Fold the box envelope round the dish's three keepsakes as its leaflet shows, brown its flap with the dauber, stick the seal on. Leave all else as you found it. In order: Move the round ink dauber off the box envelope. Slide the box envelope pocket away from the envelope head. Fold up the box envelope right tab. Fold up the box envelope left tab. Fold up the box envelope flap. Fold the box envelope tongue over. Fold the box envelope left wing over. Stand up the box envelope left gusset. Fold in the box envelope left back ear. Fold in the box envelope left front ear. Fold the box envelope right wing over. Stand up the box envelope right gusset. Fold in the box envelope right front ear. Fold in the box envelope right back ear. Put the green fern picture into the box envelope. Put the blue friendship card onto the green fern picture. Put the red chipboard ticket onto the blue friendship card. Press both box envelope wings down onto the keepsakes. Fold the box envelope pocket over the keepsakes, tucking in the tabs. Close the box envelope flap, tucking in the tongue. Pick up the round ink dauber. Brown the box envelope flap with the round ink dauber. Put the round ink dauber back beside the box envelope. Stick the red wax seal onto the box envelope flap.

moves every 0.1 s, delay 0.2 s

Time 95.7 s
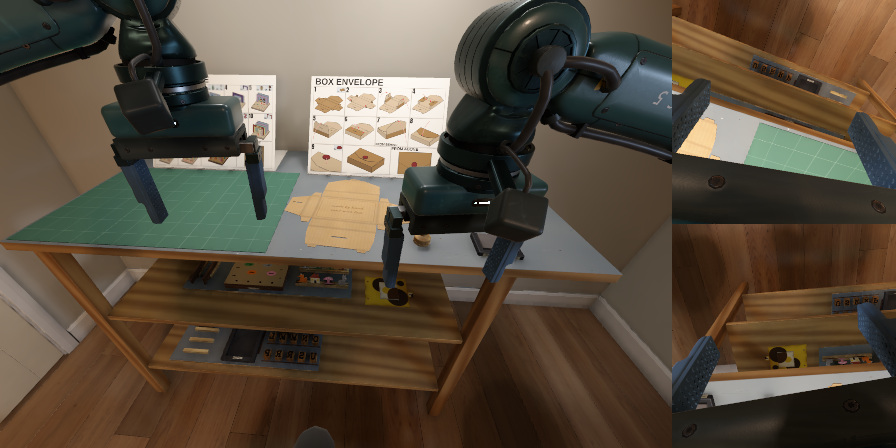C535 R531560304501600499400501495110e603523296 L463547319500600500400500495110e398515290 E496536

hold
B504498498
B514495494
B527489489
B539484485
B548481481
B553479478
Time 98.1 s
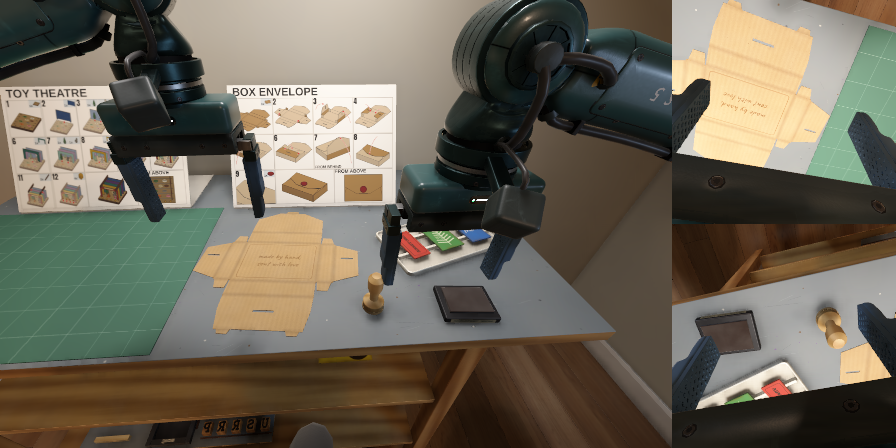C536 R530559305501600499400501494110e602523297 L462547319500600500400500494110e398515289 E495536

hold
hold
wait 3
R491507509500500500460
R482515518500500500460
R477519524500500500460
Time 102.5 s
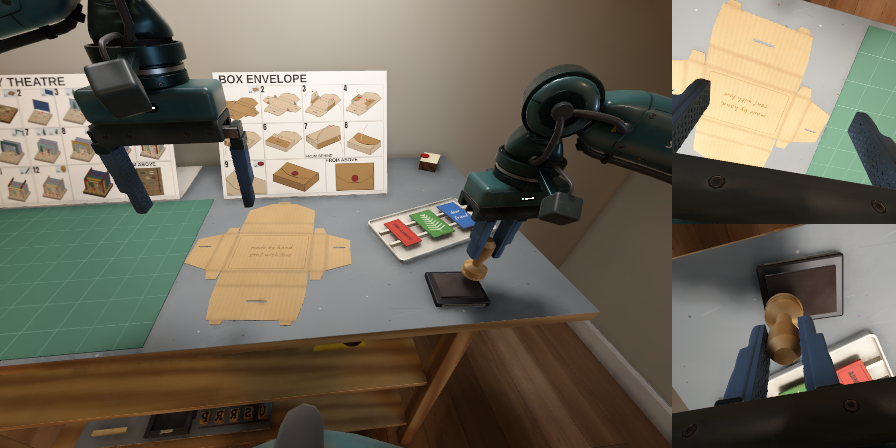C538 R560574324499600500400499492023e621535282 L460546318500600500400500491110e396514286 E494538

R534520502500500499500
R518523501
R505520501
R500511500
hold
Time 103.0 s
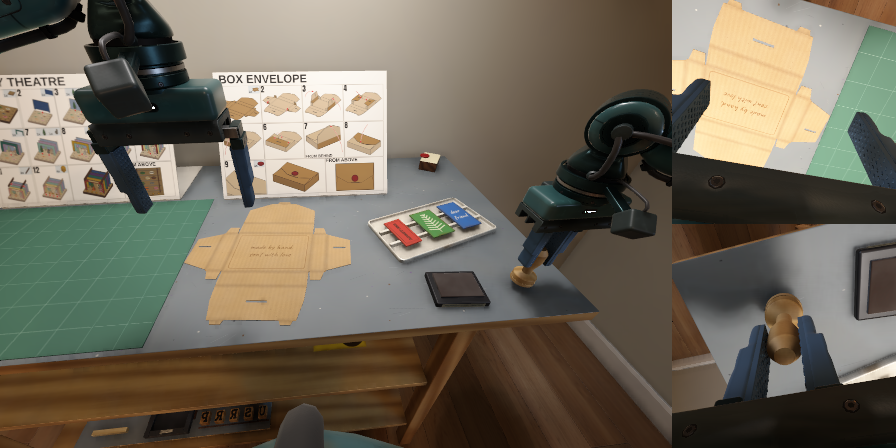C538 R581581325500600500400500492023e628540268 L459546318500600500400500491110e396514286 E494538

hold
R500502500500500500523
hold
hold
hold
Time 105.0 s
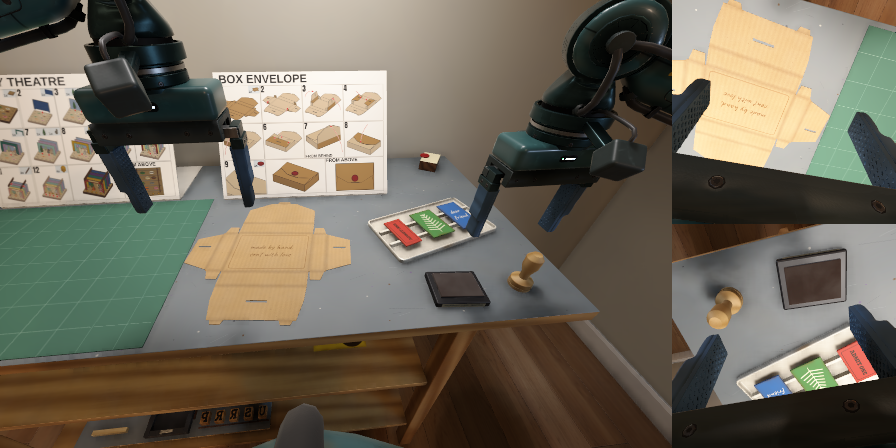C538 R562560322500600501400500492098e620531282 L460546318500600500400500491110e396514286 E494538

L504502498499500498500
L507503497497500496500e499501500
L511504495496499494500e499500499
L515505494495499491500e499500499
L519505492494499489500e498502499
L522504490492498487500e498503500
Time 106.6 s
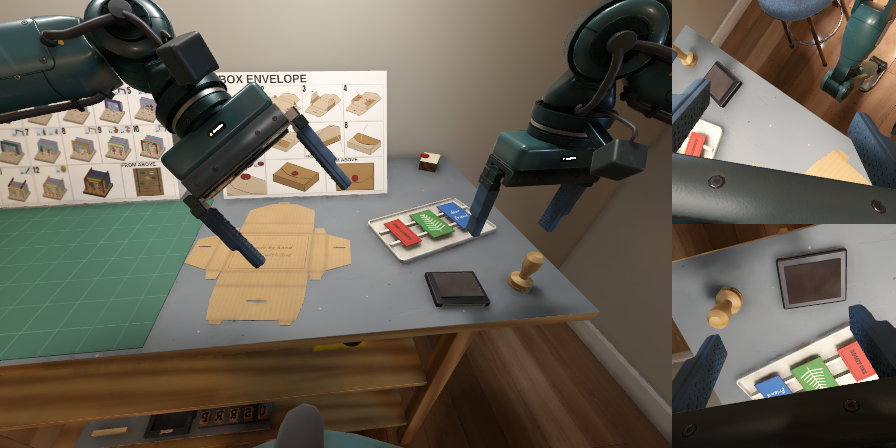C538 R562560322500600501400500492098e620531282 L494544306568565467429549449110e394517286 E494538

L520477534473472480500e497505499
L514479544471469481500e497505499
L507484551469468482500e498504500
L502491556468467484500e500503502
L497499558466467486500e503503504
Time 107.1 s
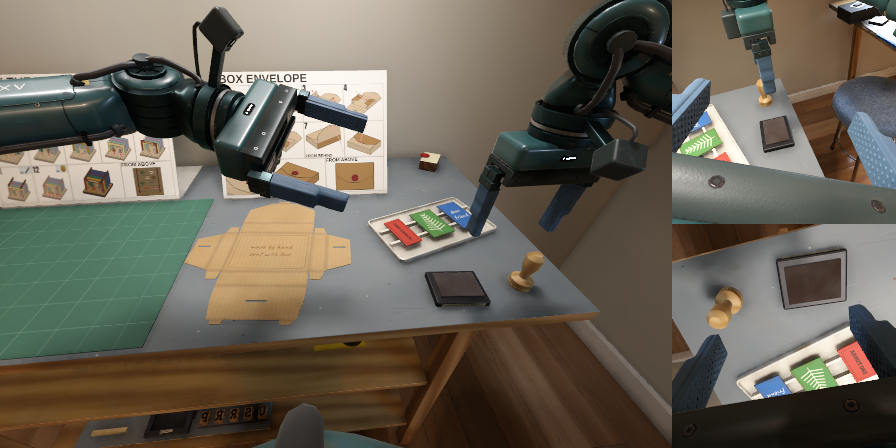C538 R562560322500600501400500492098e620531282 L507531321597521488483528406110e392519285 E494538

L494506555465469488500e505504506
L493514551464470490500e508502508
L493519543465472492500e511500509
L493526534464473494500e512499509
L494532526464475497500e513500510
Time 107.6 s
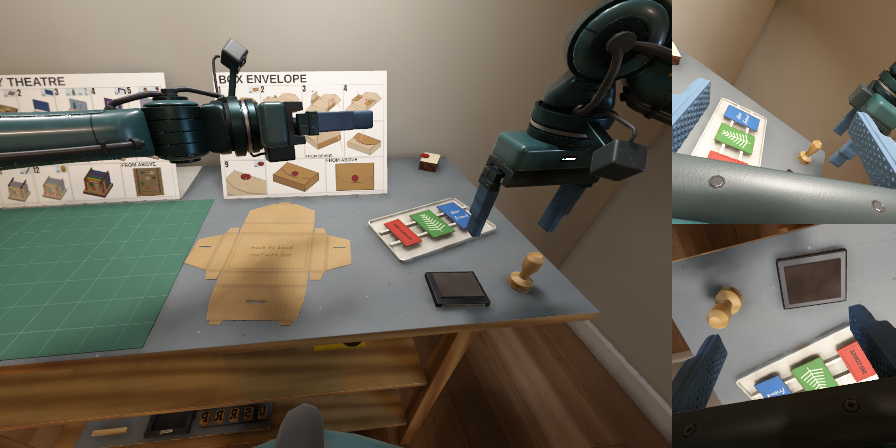C538 R562561322500600501400500492098e620531282 L507532351591508540540462417110e395520288 E494538

L494537517465477500500e515500511
L491543509465478504500e515501511
L487545501468481508500e514502510
L484544493470485512500e513502509
L480541487473490516500e512503508
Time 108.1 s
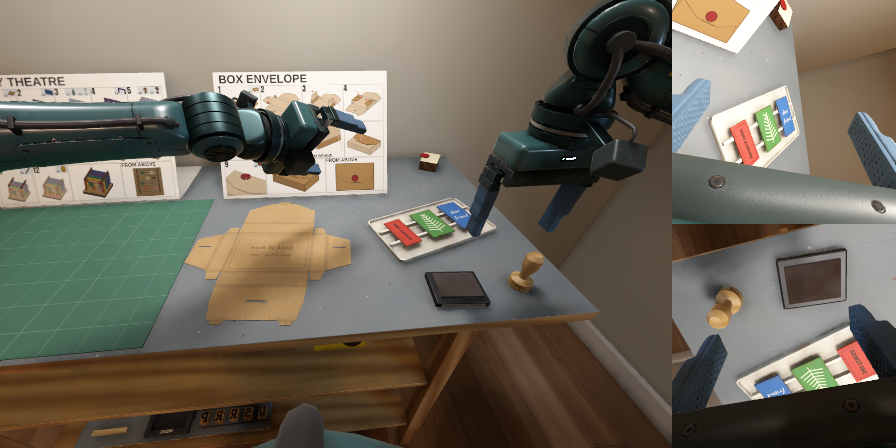C538 R562560322500600501400500492098e620531282 L503551364566544561565426483110e402520293 E494538

L478536483476495518500e511502507
L476531480477499518500e510503506
L475525478479503518500e508503505
L476519476480506517500e507504505
L477514476480508514500
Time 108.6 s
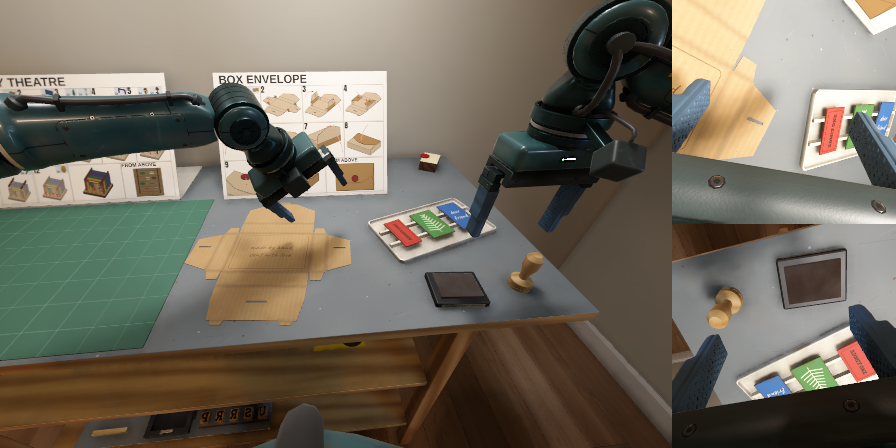C538 R562561322500600501400500492098e620531282 L492572357536585538584453527110e408522297 E494538

L478510475481509512500
L480505475482511511500
L482502477483511508500
L484499479483511506500
L486497480485510505500
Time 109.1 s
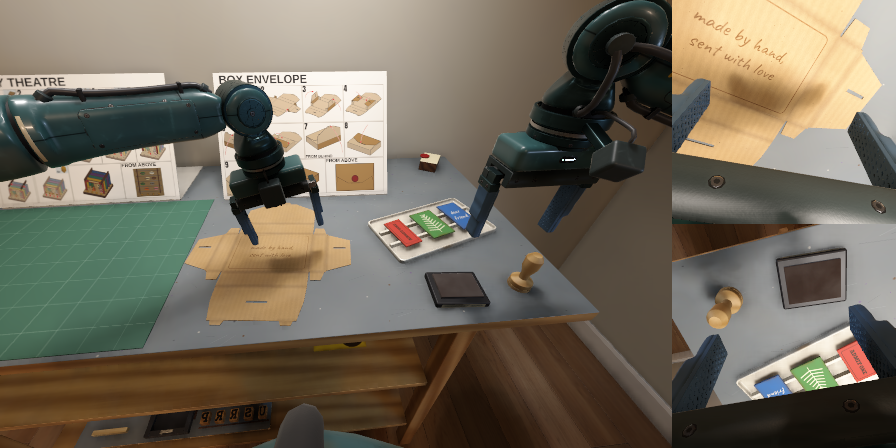C538 R562561322500600501400500492098e620531282 L479579344514599500596487523110e411524299 E494538

L489496482487510503500
L490495484488509502500
L492495487489507501500
L494495490491506501500
L495496493493505501500
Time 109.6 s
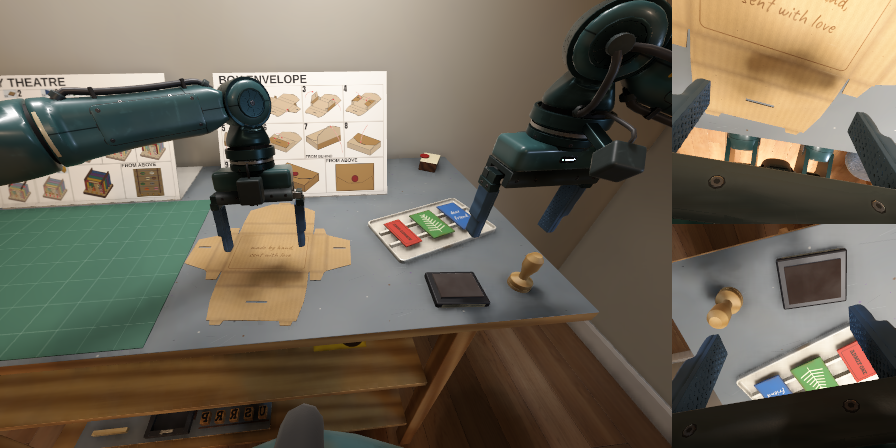C538 R562561322500600501400500492098e620531282 L471577333503596472600499505110e413525300 E494538

L497497494495503500500
L498499497498502500500
hold
L500500500
hold
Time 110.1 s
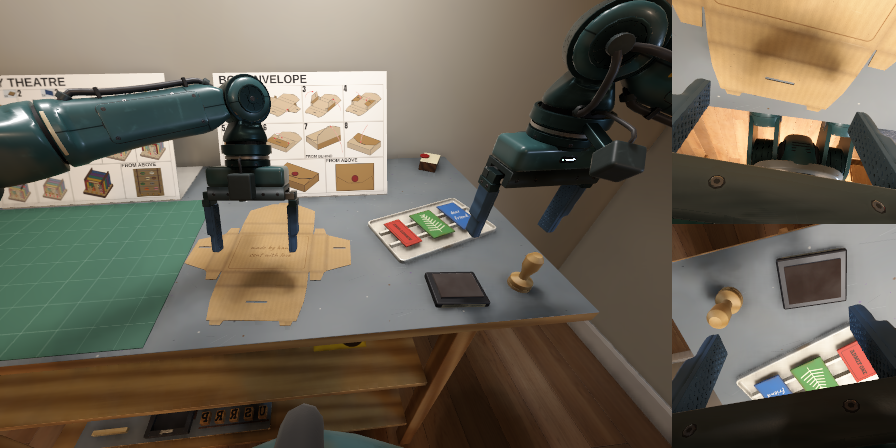C538 R562561322500600501400500492098e620531282 L469575330499592461600500497110e414526301 E494538

hold
R499500500
R497501499499500501500
R493502497497501502500
R489503496496503504500
R484503493495504505500
R479504490493504506500e496498505
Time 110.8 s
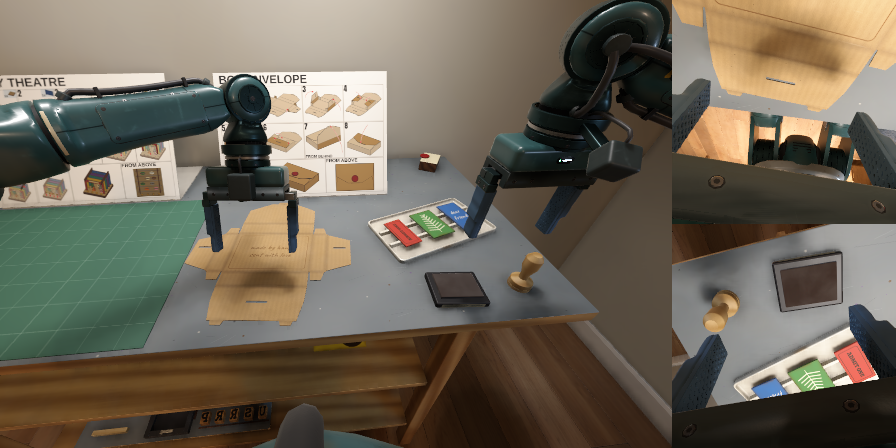C538 R560561321499600499400499493098e620531283 L469575330499592461600500497110e414526301 E494538

R474504488491505508500e495498506
R471504486489507508500e494499508
R467503482486509509500e492500510
R464502478483510509500e492500510
R462499476480512508500e491500511
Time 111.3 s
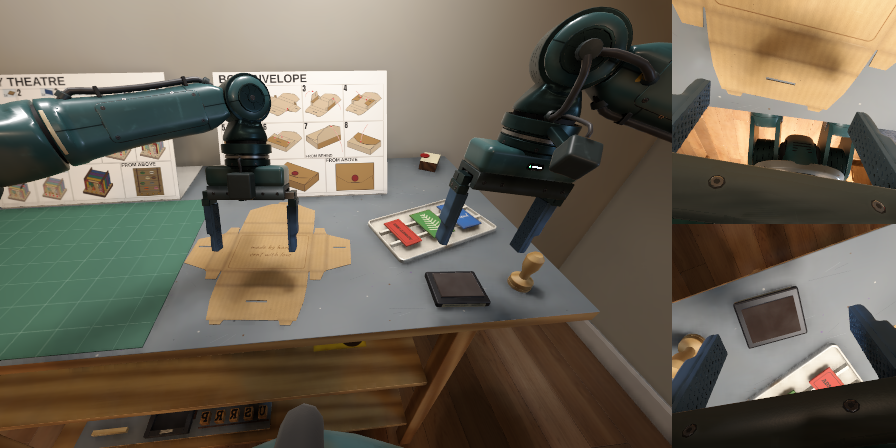C538 R548563316485598485401486504098e617531286 L469575330499592461600500497110e414526301 E494538

R460496473477514507500e488501513
R458492471474515506500e488502513
R456488470470517505500e486502514
R455483470467518502500e486502514
R456479471463519499500e483503515
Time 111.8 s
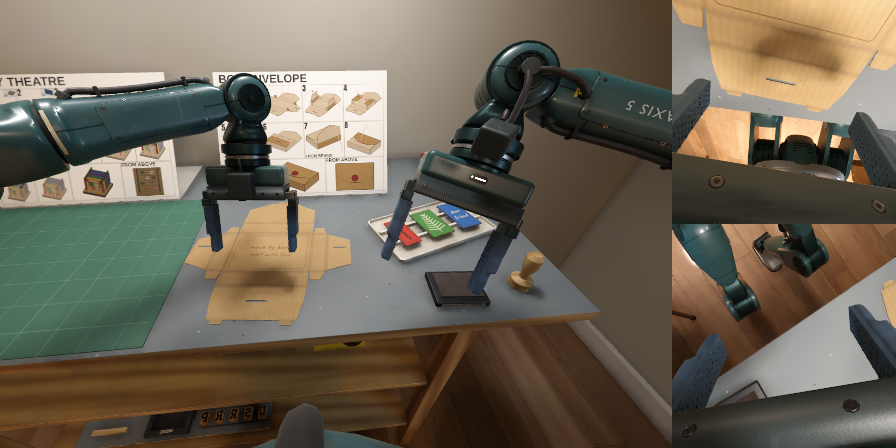C538 R526561302465582455408480535098e611531293 L469575330499592461600500497110e414526301 E494538

R456475474459519495500e483504515
R456472478456519492500e481504515
R455471484453519488500e481504514
R455471490450518483500e480506514
R455472497448517480500e477508514
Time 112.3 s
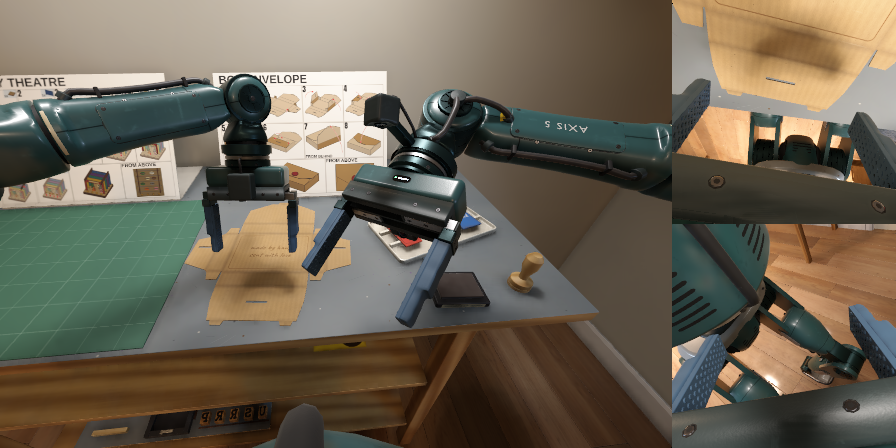C538 R501550288445540426428523566098e602532302 L469575330499592461600500497110e414526301 E494538

R453475505446515477500e478506513
R450481512444514474500e475506513
R446487518441514471500e475507512
R443495524439514468500e471509512
R443503526441513468500
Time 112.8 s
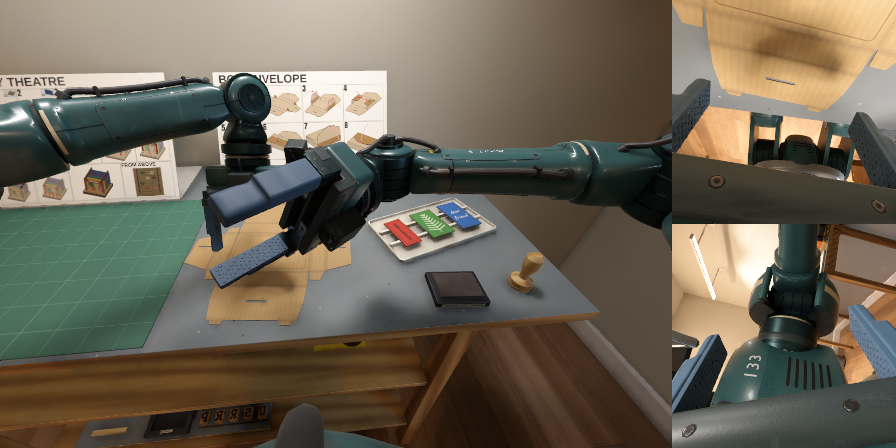C538 R475535288427490432470594519098e589535310 L469575330499592461600500497110e414526301 E494538

R448509524446513470500
R453514521451513471500
R459514516457513473500
R465514512463513474500
R473516508466513476500
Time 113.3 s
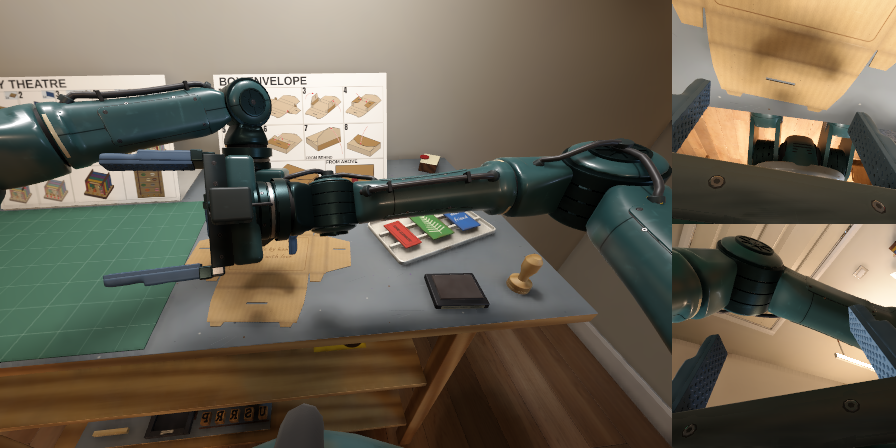C538 R446539301406485471514564424098e573539316 L469576330499592461600500497110e414527301 E494538

R479517505468513477500e480506502
R485520504470513477500e480499501
R490521502471514476500
R497524500472515476500
R503529500473517475500e482495499
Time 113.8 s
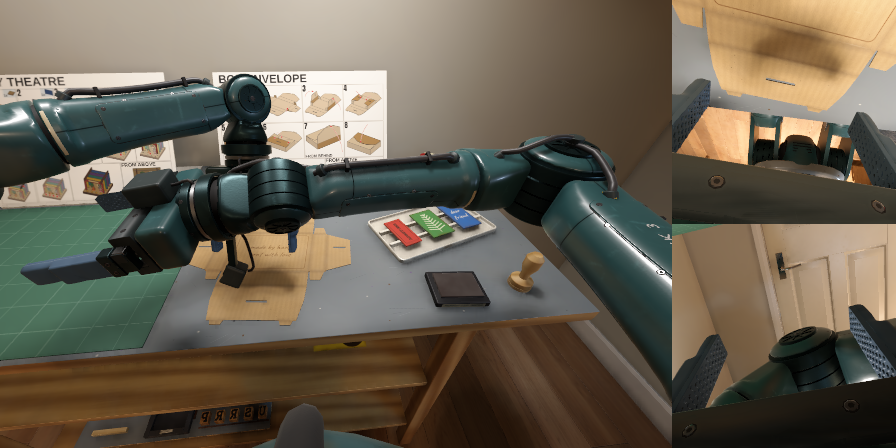C538 R432547306402519494505496400098e560538317 L469575330499592461600500497110e414526301 E494538

R509531501474518474500e485494499
R514530501475519474500e485490498
R519528500477520474500e488489498
R524527500480521474500e490490498
R527523500482521475500
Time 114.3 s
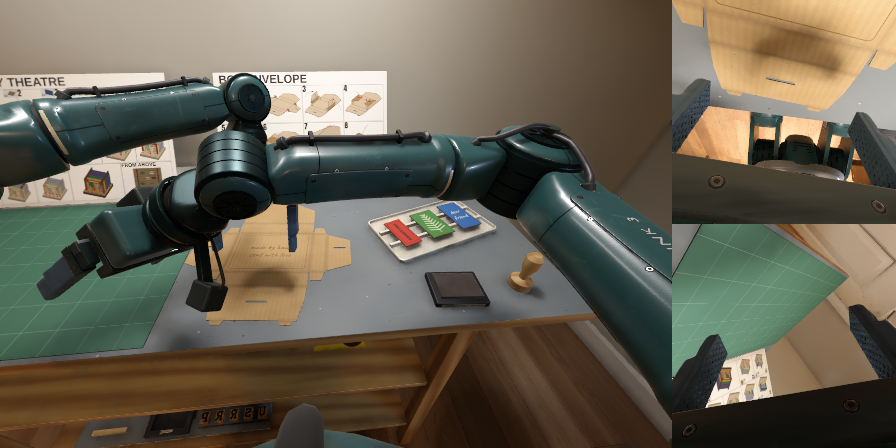C538 R434563306421561502462454419098e552534317 L469575330499592461600500497110e414526301 E494538

R529519500485521476500
R529516500487521477500
R529511500489520479500
R528507499492518480500
R526505499494516482500
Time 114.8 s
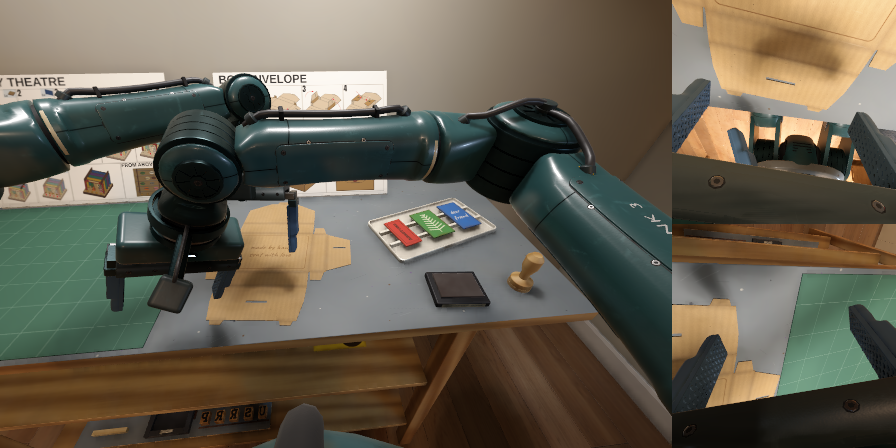C538 R449575305458591501417462460098e547528316 L469575330499592461600500497110e414526301 E494538

R523502499495514484500
R520500498495513487500
R517499498497511489500
R514499499498508490500
R510499499498506493500
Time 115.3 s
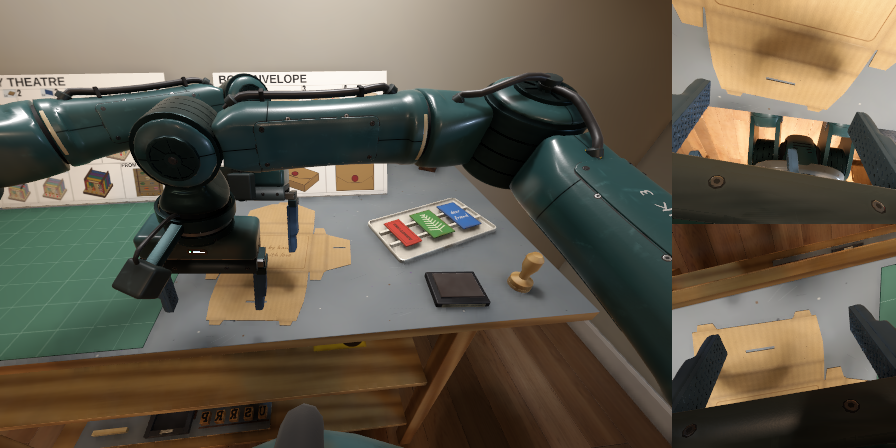C538 R463577304488599497401488492098e544523314 L469575330499592461600500497110e414526301 E494538

R507499500499504496500
R504499500500502497500
hold
hold
hold
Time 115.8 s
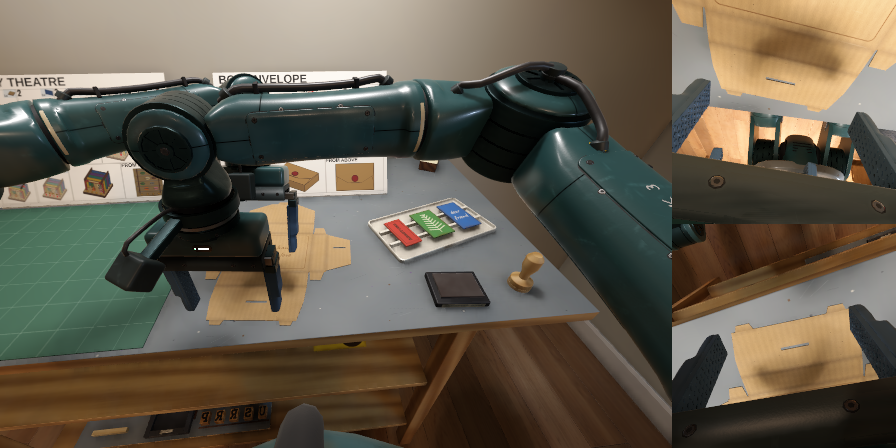C538 R468576304500600495400500503098e543521314 L469575330499592461600500497110e414526301 E494538

R500515500 L500513493493500500480
R500530501 L499526486486499500500
R500537502 L499533484484499500500
R500536501500500501500 L500531485485500500500
R501530499 L500528488487500500500
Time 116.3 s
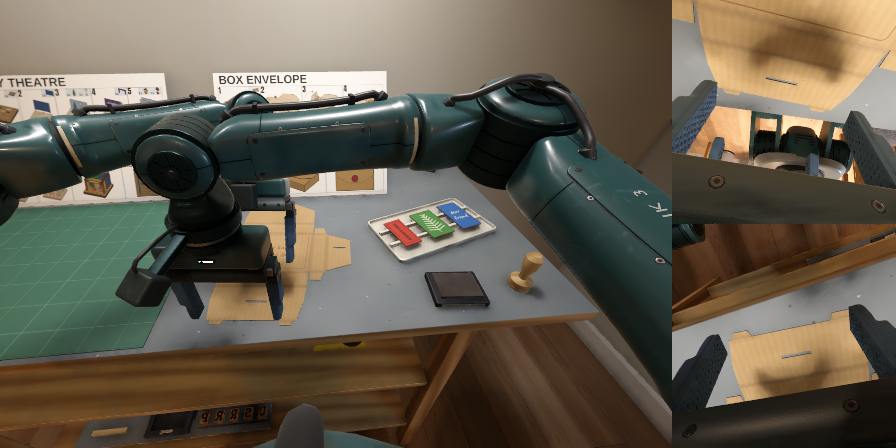C538 R468582304500600495400500503098e543524314 L468581327499588452600500497096e415531302 E494538

R501522500 L500523493491500500500e506516503
R500511501 L500514497e504507502
R500508500 L500509498499500500500e502503501
hold
hold
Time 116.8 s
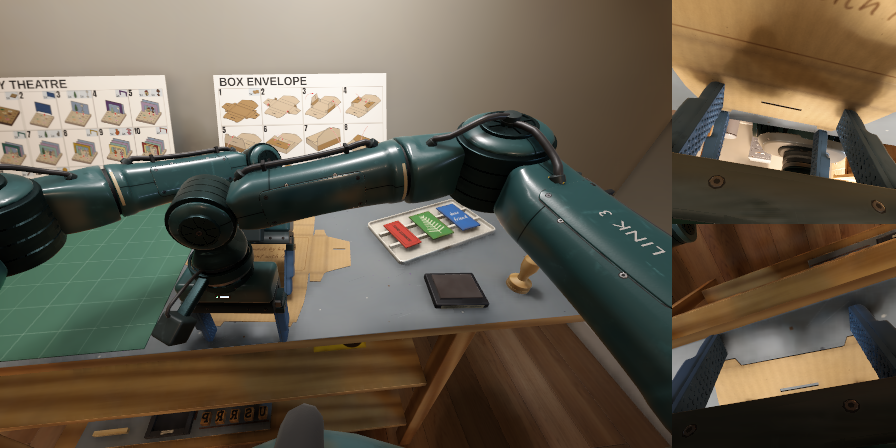C538 R468596305500600495400500503098e542532316 L468593322498577436600500498090e418541305 E494538

R500502500 L505508493500499500500
R501497499499499501500 L511508488500497500500
R508496493502498501500 L517509483500496500500
R517497487507497501500 L520509480500496499500
R523498482510496501500 L521509478500495500500
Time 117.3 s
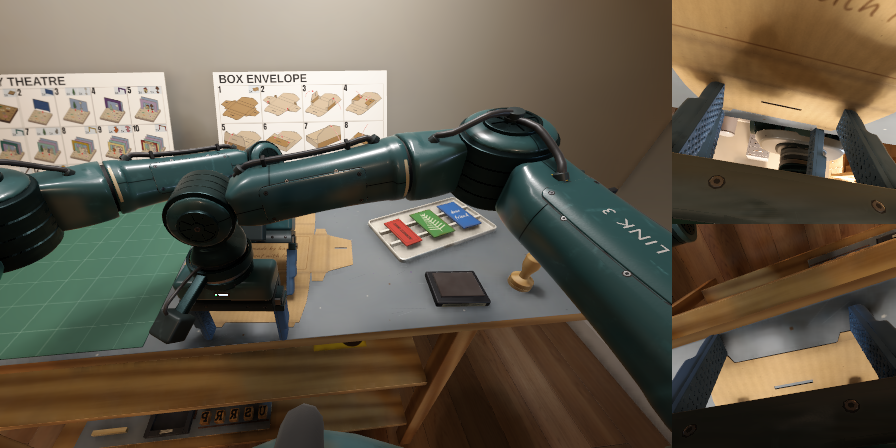C538 R468594304500600495400500502098e543531316 L470592320499576435600501500090e418540304 E494538

R524498480510495500500 L520509479500495500500
R522499480510495500500 L518509481500496500500e498501499
R520499482509495500500 L515509484500497500500
R513499489505497500500 L509509489500498500500
hold
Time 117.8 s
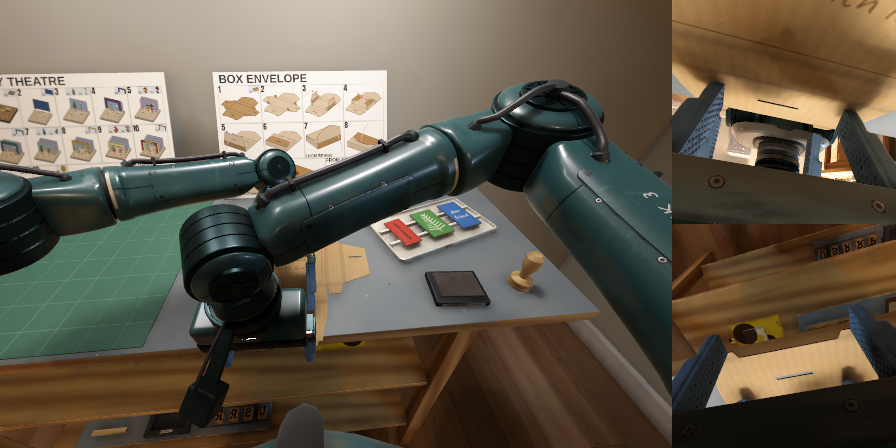C538 R480593294499599512400499494098e549524315 L480592311505576436600500508090e417540304 E494538

hold
hold
R498505502501501500500e496498499
R497510503502501500500
R498512502503500500500
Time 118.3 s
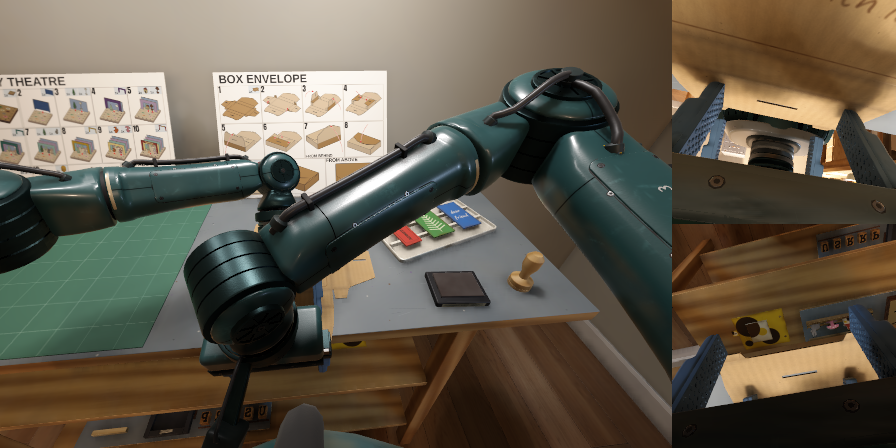C538 R483593291498599517400500492098e550522315 L481592309506576436600500509090e417540304 E494538

R499512502504500501500
R500508505507500501500
R500503508509500501500
R499499507507500501500
R499496503
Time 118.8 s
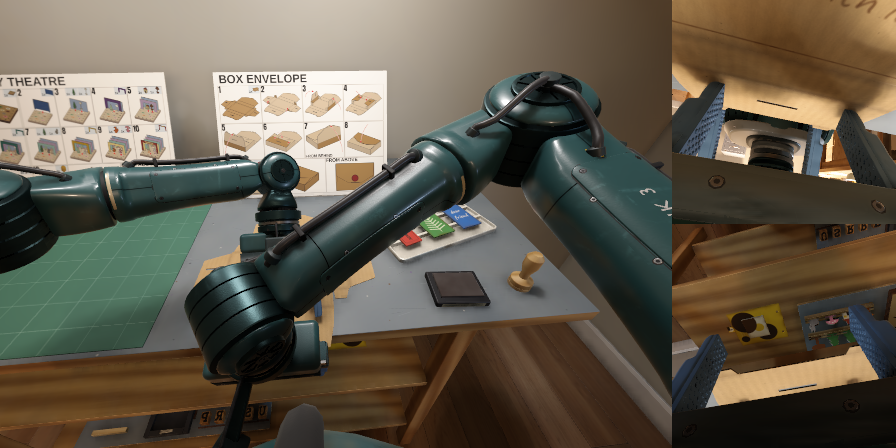C538 R482598293498597525400500492098e546523315 L481592309506576436600500509090e417540304 E494538

R500494502
R500493502
R500493502499500500500
R500494501498500500500
R500495502496500499500
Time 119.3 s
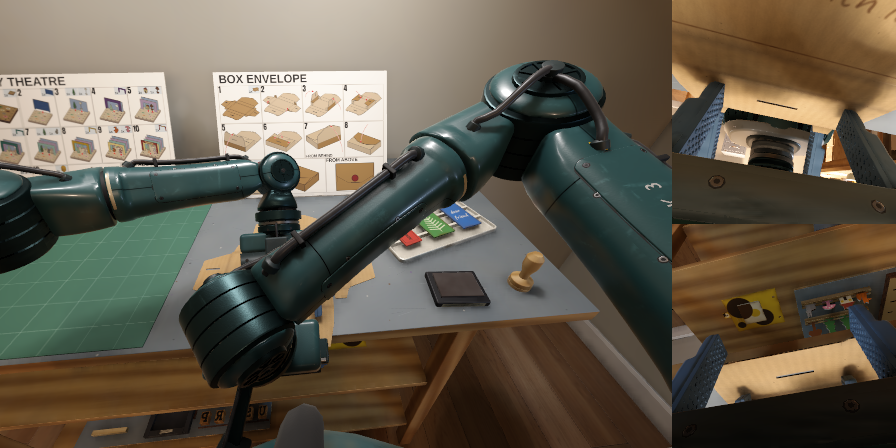C538 R482596295497595531400499492098e545521314 L481592309506576436600500509090e417540304 E494538

R500496503494500499500
R500498505494500500500
R500499507496500500500
R500500508496500499500
R500502506496500499500
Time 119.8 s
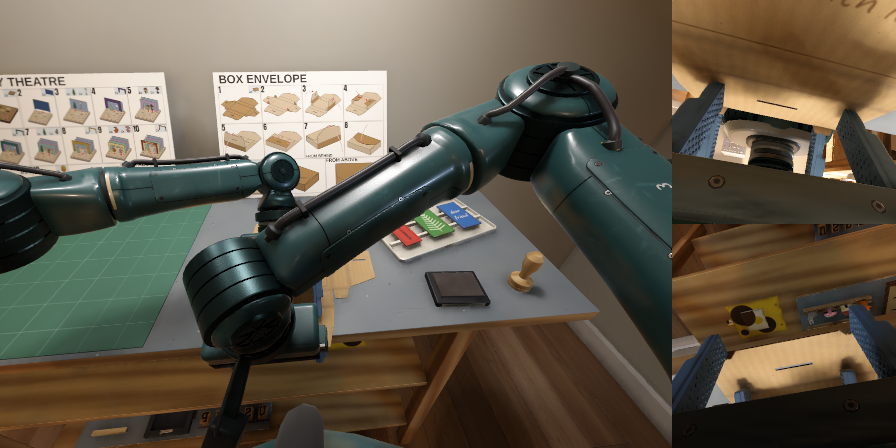C538 R482594295498597522400499492098e549521315 L481592309506576436600500509090e417540304 E494538

R500502505496500500500
R500502504496500500500
R500503503497500500500
R500504503
hold
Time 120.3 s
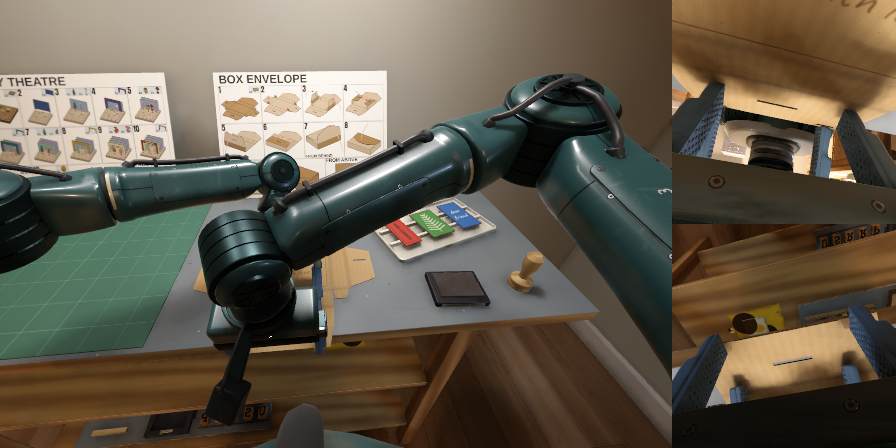C538 R482594298498599514400500493098e552524315 L481592309506576436600500509090e417540304 E494538

hold
R500504502
hold
hold
hold
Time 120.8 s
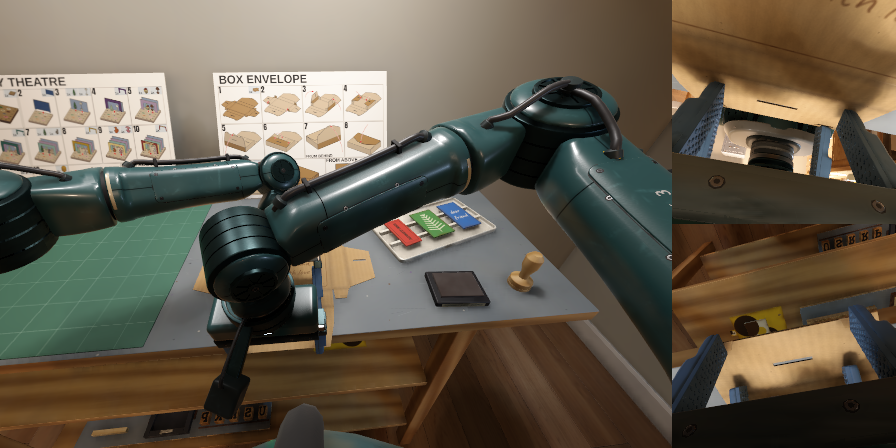C538 R482594298499599513400500493098e552524316 L481592310506577436600500509090e417540304 E494538

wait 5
R500502503
R499493506
R499485509
R500488505
R500496501
hold
